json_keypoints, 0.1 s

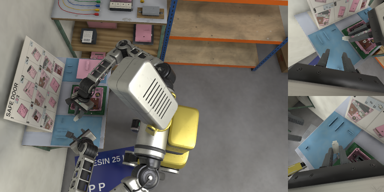R 452 -16 63, 26 52 -81, 90 -44 0, 19. L 406 90 101, 52 -38 -77, -59 -81 0, 40. Base. Camera 79 231 1204, 4 -35 -94, -98 -20 3
{"right": {"points": [420.6, -79.0, 160.2, 434.0, -7.3, 62.9, 469.4, -24.8, 62.9]}, "left": {"points": [343.5, 135.6, 192.6, 388.2, 65.9, 100.6, 423.6, 114.8, 100.6]}, "base": [0.0, 0.0, 0.000]}

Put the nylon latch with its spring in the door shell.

{"right": {"points": [411.7, -81.4, 162.2, 444.6, -18.6, 64.9, 460.8, -30.3, 64.9]}, "left": {"points": [343.5, 135.5, 192.5, 388.2, 65.9, 100.6, 423.6, 114.8, 100.5]}}
